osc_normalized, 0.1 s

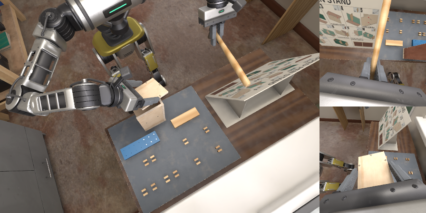R 441 -89 299, 3 72 -69, 98 12 17, 86. L 426 226 315, 40 -7 -92, -26 -97 -3, 12. Base. Camera 684 -163 806, -32 15 -94, 56 83 -6

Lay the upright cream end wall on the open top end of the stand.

[0.010, -0.050, -0.037, 0.079, 0.089, -0.098, -0.38, 0.000, 0.000, 0.000, 0.000, 0.000, 0.000, 1.00, 0.000, 0.000, 0.000]
